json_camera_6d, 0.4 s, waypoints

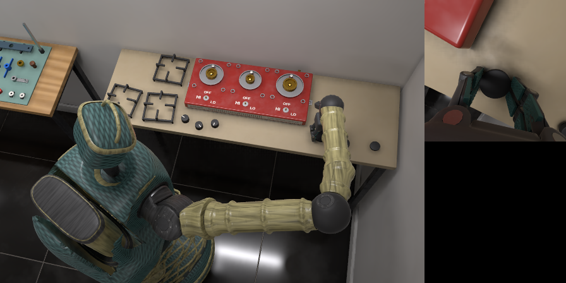R 448 -30 1777, 8 41 91, 100 -8 -5, 58. Base. Camera 2482, -8 -41 -91
{"arm": {"position": [0.448, -0.030, 1.777], "rotation": [-0.049, -0.908, 0.416, 0.996, -0.076, -0.049], "gripper": 0.058}, "base": [0.000, 0.000, 0.000]}

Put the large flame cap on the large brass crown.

{"arm": {"position": [0.430, -0.080, 1.725], "rotation": [-0.049, -0.908, 0.416, 0.996, -0.077, -0.050], "gripper": 0.052}, "base": [0.000, 0.000, 0.000]}
